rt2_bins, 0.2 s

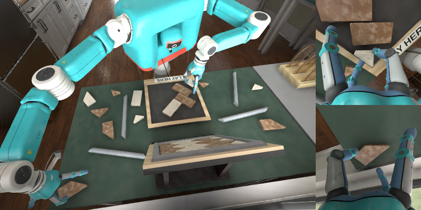R 385 -748 58, 1 0 -100, 100 -5 1, 63, tips 0 -39 123, 90 0 114, 0 38 123, -96 0 108. L 289 -19 58, -12 -20 -97, -50 -84 23, 30, tips 0 21 124, 83 0 118, 0 -22 124, -82 0 118. Base. Camera 658 -485 629, -50 32 -81, 60 80 -5

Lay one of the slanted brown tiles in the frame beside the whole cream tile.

0 128 128 128 128 128 128 126 128 128 128 128 128 128 128 128 128 128 128 128 126 125 129 127 128 131 225 128 128 128 128 128 128 128 128 128 128 128 128 128 128 128
